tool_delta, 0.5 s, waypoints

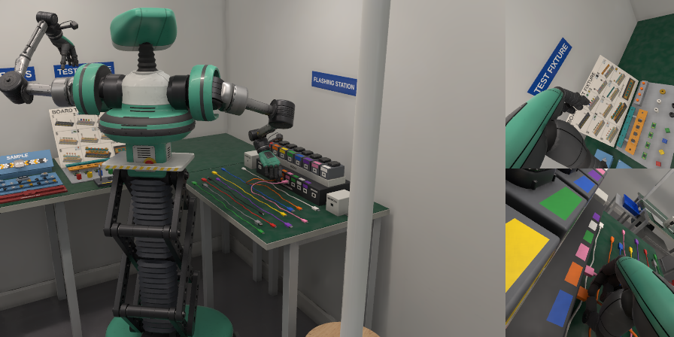R 98 734 1982, 9 100 -4, 45 -8 -89, 0, tips 15 41 106, 19 55 109, 6 44 68, -10 41 60, -21 40 55. L -785 253 2117, 0 100 0, -12 0 -99, 96, tips 15 12 123, 21 -106 124, 4 -106 125, -13 -107 122, -28 -104 102. Base. Camera 763, 0 32 95, 100 0 0

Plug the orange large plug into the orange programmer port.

R505498500500500500512t502488500i499512499m500500506r500500505l500499504 L501498500500500500500 B500500500
